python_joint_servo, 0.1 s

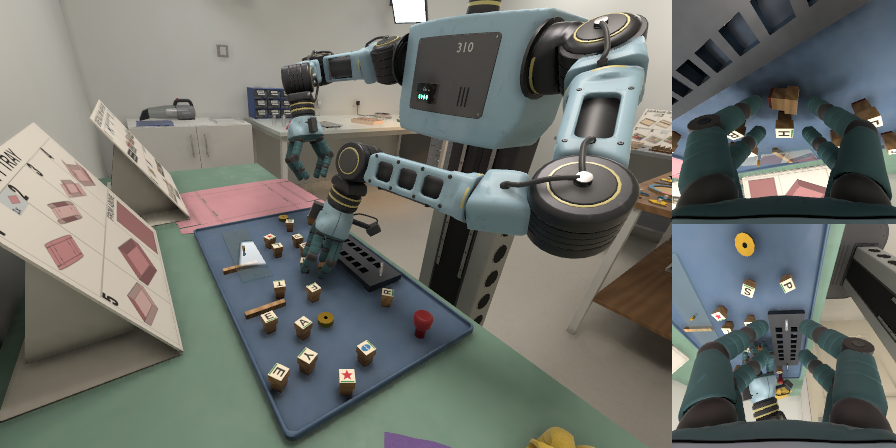R joints 64 78 -76 137 -90 70 56, 334 -180 152, 0 34 -94, -100 0 0, 30, tips 19 -23 131, 19 23 131, -19 23 131, -19 -23 131. L joints 49 29 -80 109 -142 77 139, 422 13 32, 29 -17 -94, 50 87 -1, 41, tips 18 29 131, 19 -29 131, -19 -28 131, -19 29 131. Torso joints 727. Base. Camera 671 471 374, -49 -75 -44, -85 52 6
right.servo_j([1.124, 1.360, -1.323, 2.384, -1.577, 1.214, 0.978])
right.gripper.move(0.030)
right.move_thumb(0.019, -0.023, 0.131)
right.move_index(0.019, 0.023, 0.131)
right.move_middle(-0.019, 0.023, 0.131)
right.move_ring(-0.019, -0.023, 0.131)
left.servo_j([0.856, 0.503, -1.404, 1.906, -2.477, 1.344, 2.423])
left.gripper.move(0.041)
left.move_thumb(0.018, 0.029, 0.131)
left.move_index(0.019, -0.029, 0.131)
left.move_middle(-0.019, -0.028, 0.131)
left.move_ring(-0.019, 0.029, 0.131)
torso.move(0.727)
base.move(0.000, 0.000, 0.000)

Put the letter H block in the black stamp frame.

right.move_index(0.019, 0.024, 0.131)
left.servo_j([0.852, 0.501, -1.407, 1.900, -2.482, 1.338, 2.422])
left.move_middle(-0.019, -0.029, 0.131)
left.move_ring(-0.019, 0.028, 0.131)
